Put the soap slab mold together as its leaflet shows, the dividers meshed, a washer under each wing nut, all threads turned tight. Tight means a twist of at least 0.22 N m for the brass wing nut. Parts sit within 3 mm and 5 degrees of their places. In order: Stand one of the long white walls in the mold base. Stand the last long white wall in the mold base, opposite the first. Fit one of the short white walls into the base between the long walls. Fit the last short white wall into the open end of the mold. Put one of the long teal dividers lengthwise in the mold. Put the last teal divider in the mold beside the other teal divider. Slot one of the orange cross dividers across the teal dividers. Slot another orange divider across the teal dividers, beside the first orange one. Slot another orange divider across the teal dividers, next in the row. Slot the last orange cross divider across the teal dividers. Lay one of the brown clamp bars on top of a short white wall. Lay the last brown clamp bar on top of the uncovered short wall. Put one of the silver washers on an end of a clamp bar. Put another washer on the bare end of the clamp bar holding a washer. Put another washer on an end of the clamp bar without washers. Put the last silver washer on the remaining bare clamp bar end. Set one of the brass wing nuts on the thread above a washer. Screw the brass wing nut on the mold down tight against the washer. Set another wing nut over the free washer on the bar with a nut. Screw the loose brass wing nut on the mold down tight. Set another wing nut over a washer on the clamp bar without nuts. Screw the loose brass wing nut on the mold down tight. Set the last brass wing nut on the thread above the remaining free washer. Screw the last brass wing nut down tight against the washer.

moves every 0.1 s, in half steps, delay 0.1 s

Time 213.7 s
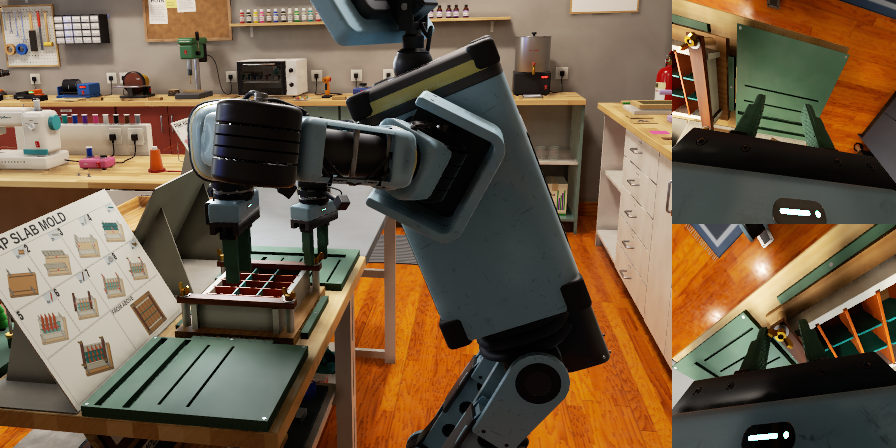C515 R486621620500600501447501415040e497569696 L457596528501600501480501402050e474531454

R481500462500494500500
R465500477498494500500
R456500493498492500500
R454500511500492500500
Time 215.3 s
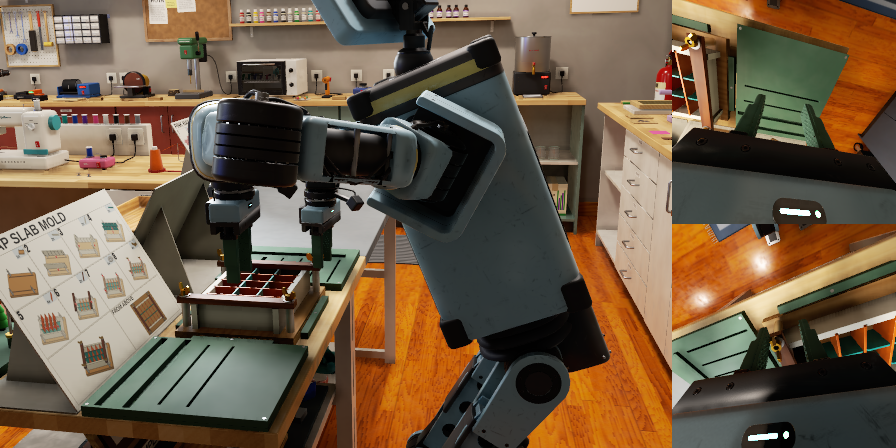C515 R488621616500600502467502406041e494569692 L457596528501600501480501402050e474531454

R458500487500492500500
R452500502500492500500
R456500518500494502500
R471500534500494502500
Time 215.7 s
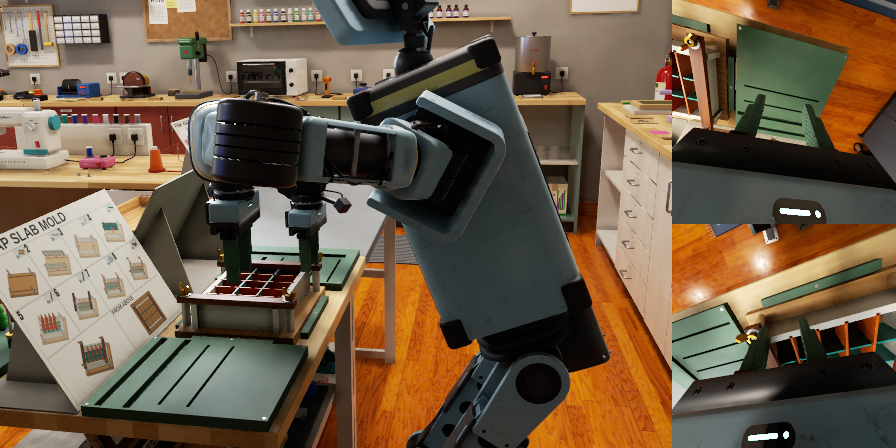C515 R480621612501600502473502404040e491569688 L457596528501600501480501402050e474531454

R492500541500492500500
R510500544500492500500
R527500532500492502500
R543500511500492500500
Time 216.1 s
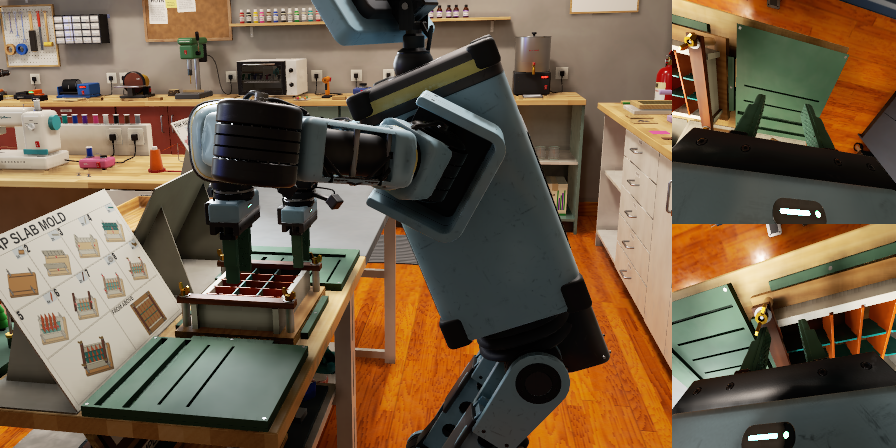C515 R477621620500600501478501402040e496567695 L457596528501600501480501402050e474531454

R539500501500494498487
R519500507
R504500509500500500500
hold
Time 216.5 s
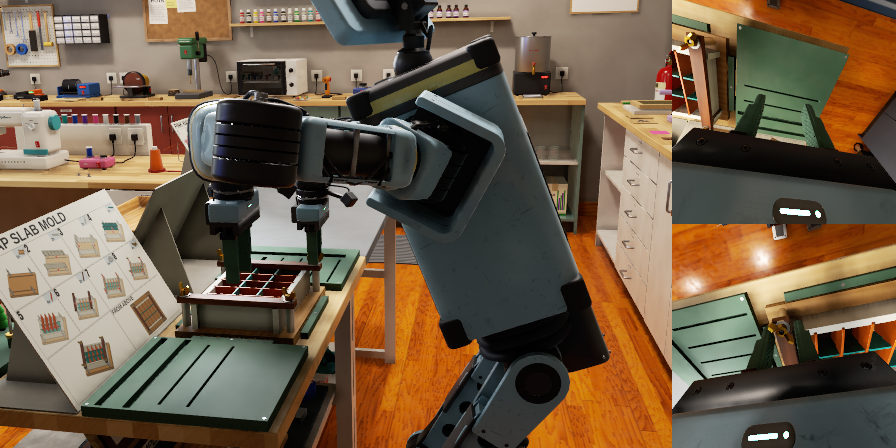C515 R484621622500600501482501402027e499567698 L457596528501600501480501402050e474531454

hold
hold
hold
hold
R500500500500500500473
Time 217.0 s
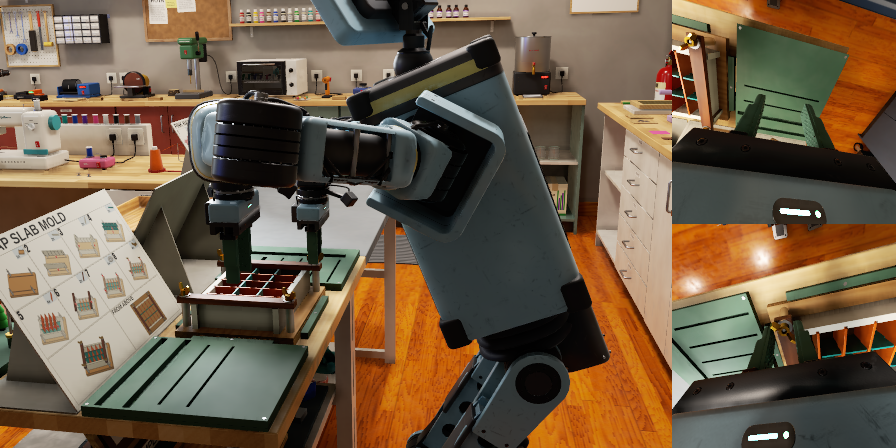C515 R484621623500600501482501402027e499567698 L457596528501600501480501402050e474531454

hold
hold
hold
R500500500500524500500
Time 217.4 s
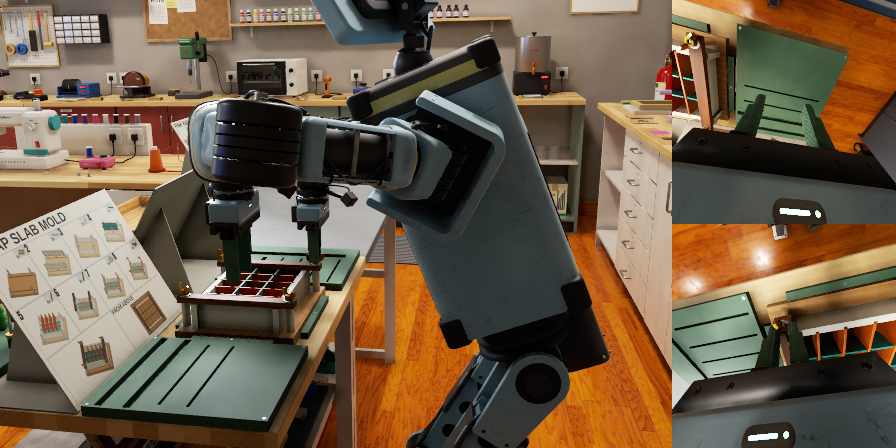C515 R484621623500600501482501402013e499567698 L457596528501600501480501402050e474531454

R500500500500566500500
R500500500500596502500e504510499
R498500500500604502500
R498500500500606502500
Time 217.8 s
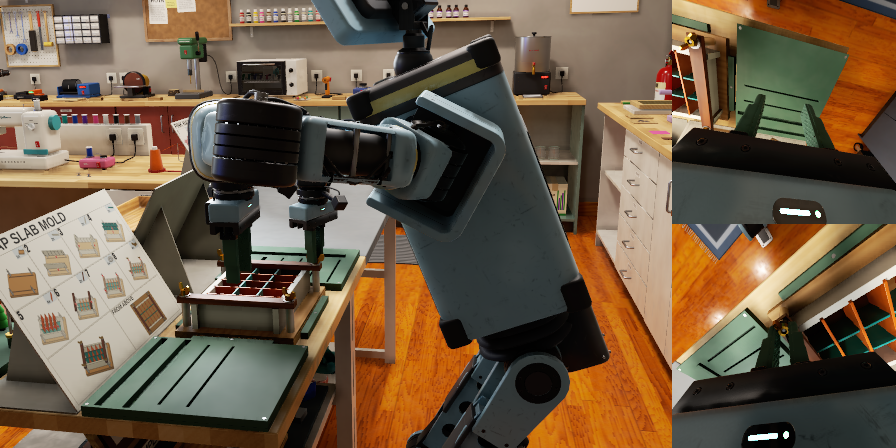C515 R484621623500600501435501424013e500569698 L457596528501600501480501402050e474531454

R498500500500606502500
R498500501500584502500
R498500500500542500500
R498500501500514500500
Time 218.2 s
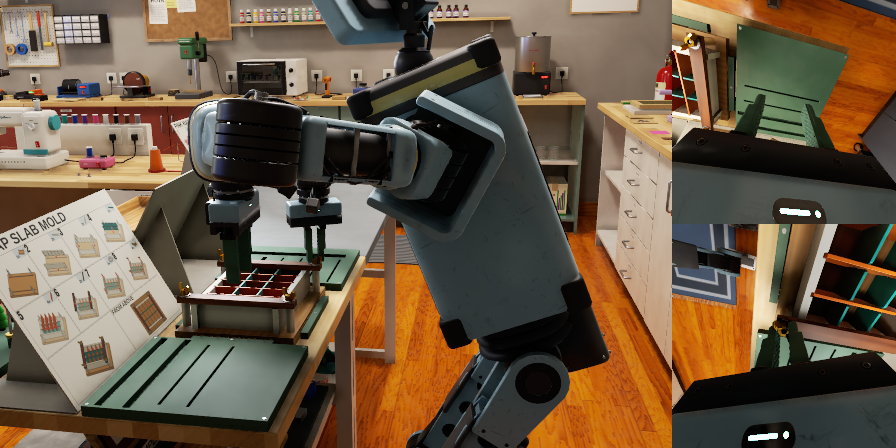C515 R484621623500600501402500479014e501573698 L457596528501600501480501402050e474531454

hold
hold
R498500501500504502513
hold
R498500500500502500500
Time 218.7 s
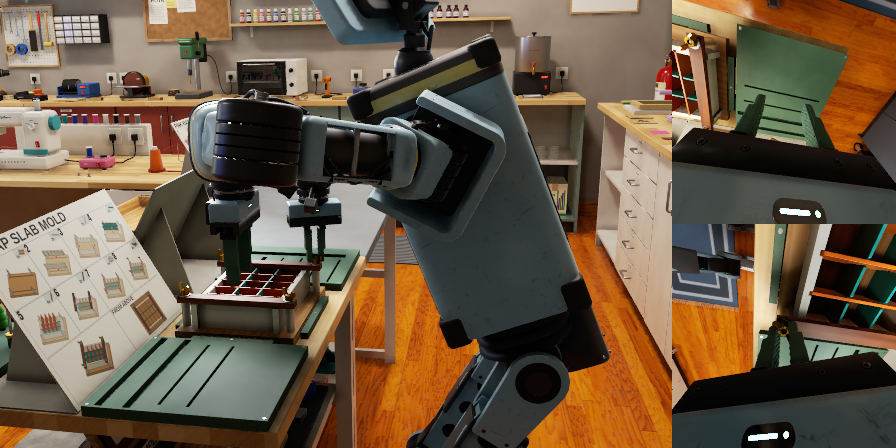C515 R484621623500600501402500481016e501573698 L457596528501600501480501402050e474531454

hold
R501494502
R501482504
R497474522500500500524
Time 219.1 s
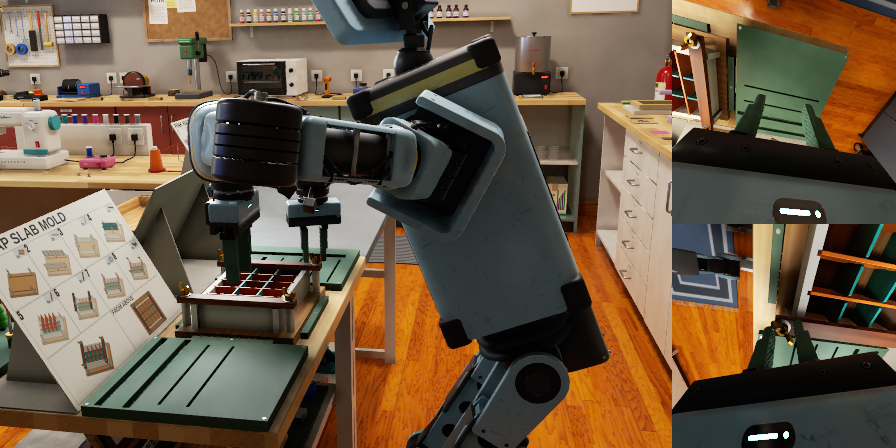C515 R484621623500600501402500482027e501573698 L457596528501600501480501402050e474531454

R492470549
R491470570
R491470578
R487468583
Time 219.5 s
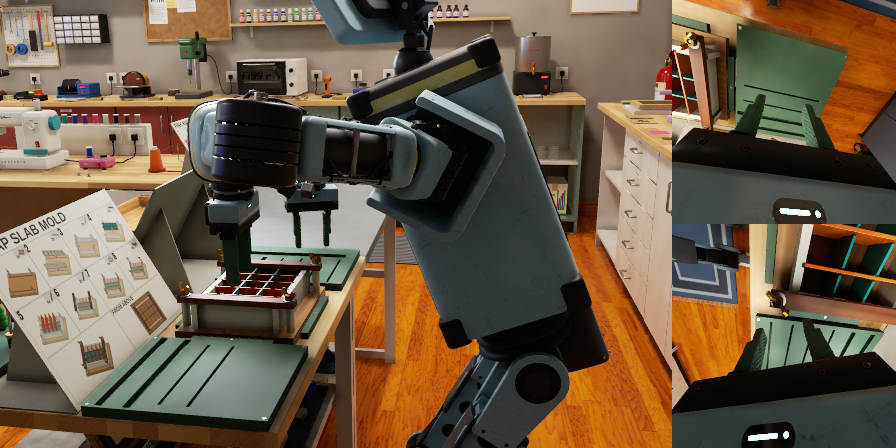C515 R482615633500600501402500482051e508567705 L457596528501600501480501402050e474531454

R485466591e573458547
R485468591500498500500
R487470585
R488478580
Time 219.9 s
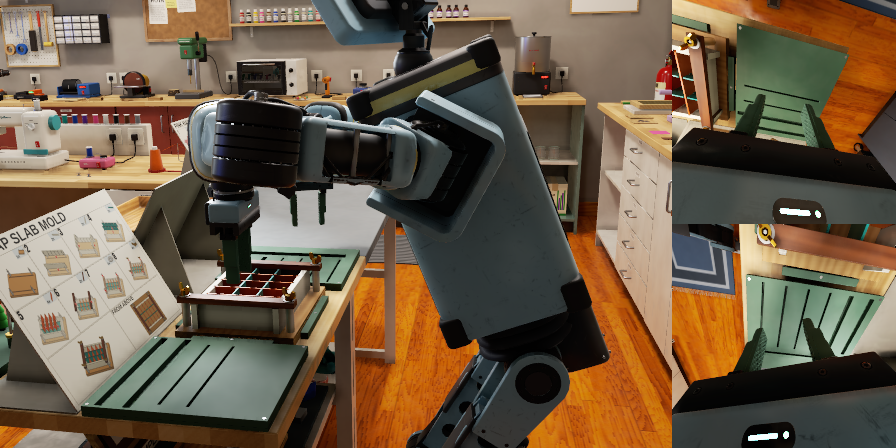C515 R479607652500600501402500481051e524559715 L457596528501600501480501402050e474531454

R489486578
R491500562
R495514536
R498518516
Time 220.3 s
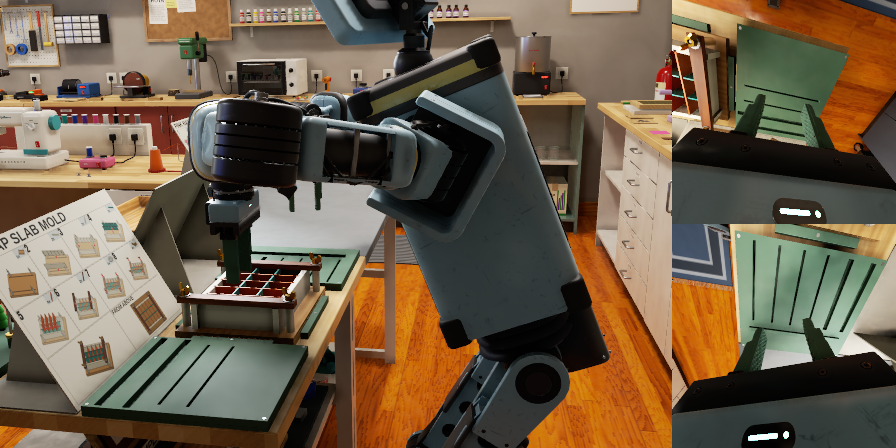C515 R477605668500600501402500481051e535556719 L457596528501600501480501402050e474531454

hold
hold
hold
hold
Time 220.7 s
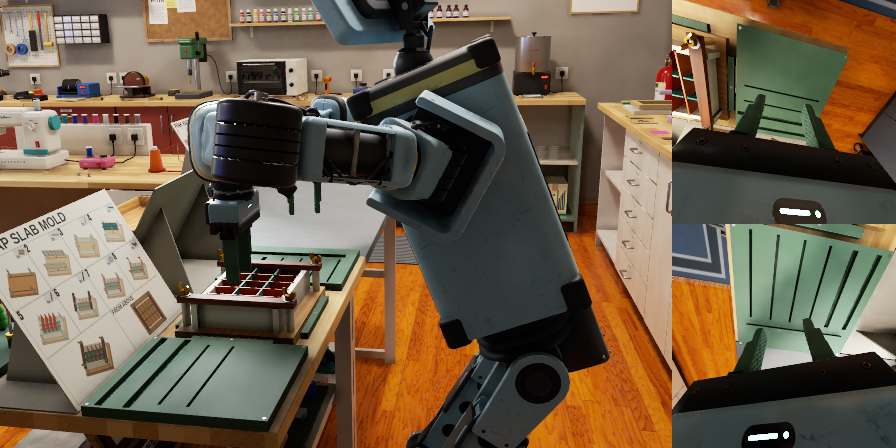C515 R477607670500600501402501481051e537556719 L457596528501600501480501402050e474531454

hold
hold
hold
hold
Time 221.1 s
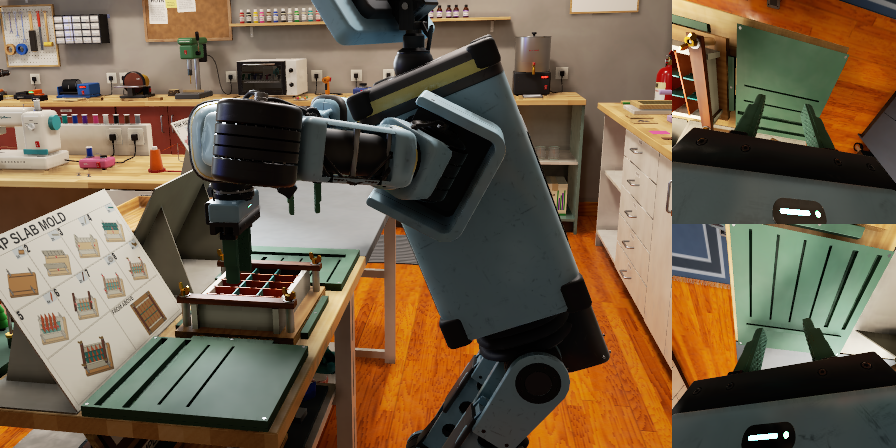C515 R477607670500600501402500481051e537556719 L457596528501600501480501402050e474531454

hold
hold
hold
hold
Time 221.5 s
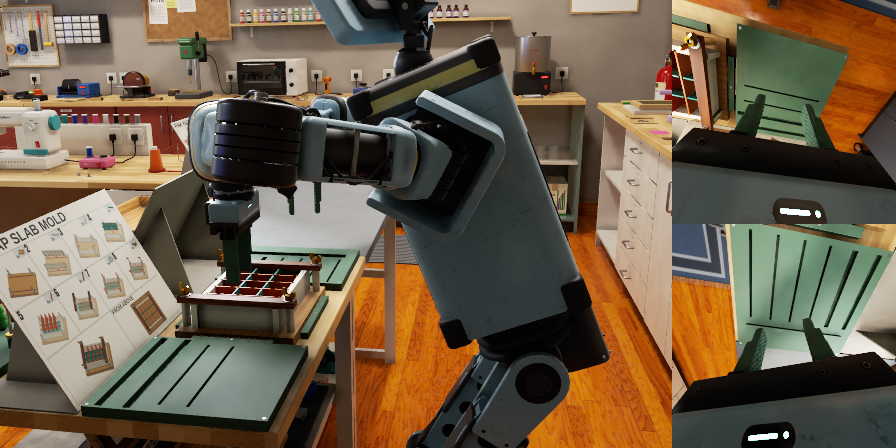C515 R477607670500600501402500481051e537556719 L457596528501600501480501402050e474531454

done
